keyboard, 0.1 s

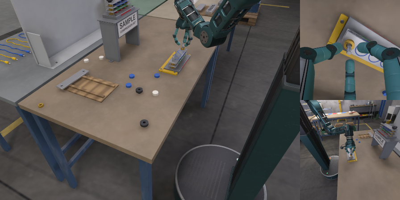R 184 540 1143, 0 100 0, -44 0 -90, 31, tips 0 -24 152, 21 12 152, -21 12 152. Base. Camera 1442, -1 65 76, 100 2 0

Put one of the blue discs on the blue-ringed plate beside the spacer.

> a9 r4 s12 e1 z6
